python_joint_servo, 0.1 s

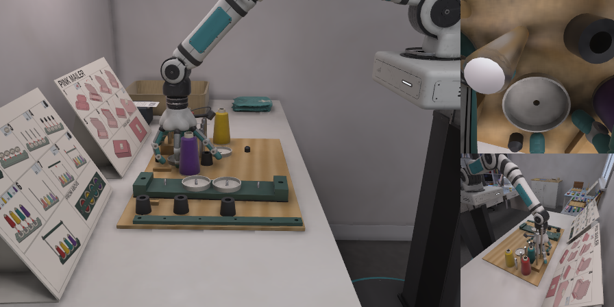R joints 10 66 71 0 43 -67, 696 -108 25, 0 0 -100, 55 83 0, 80, tips 0 -48 147, 113 -37 129, 28 39 147, -28 39 146, -111 -36 131. Torso joints 729. Base. Camera 562 1058 471, -1 -94 -35, -100 1 1
arm.servo_j([0.171, 1.145, 1.242, 0.007, 0.751, -1.163])
arm.gripper.move(0.080)
arm.move_thumb(0.000, -0.048, 0.147)
arm.move_index(0.113, -0.037, 0.129)
arm.move_middle(0.028, 0.039, 0.147)
arm.move_ring(-0.028, 0.039, 0.146)
arm.move_little(-0.111, -0.036, 0.131)
torso.move(0.729)
base.move(0.000, 0.000, 0.000)

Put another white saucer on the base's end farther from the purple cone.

arm.servo_j([0.171, 1.145, 1.242, 0.009, 0.752, -1.163])
arm.gripper.move(0.072)
arm.move_thumb(0.000, -0.043, 0.147)
arm.move_index(0.112, -0.037, 0.129)
arm.move_middle(0.025, 0.035, 0.147)
arm.move_ring(-0.025, 0.035, 0.147)
arm.move_little(-0.113, -0.036, 0.128)
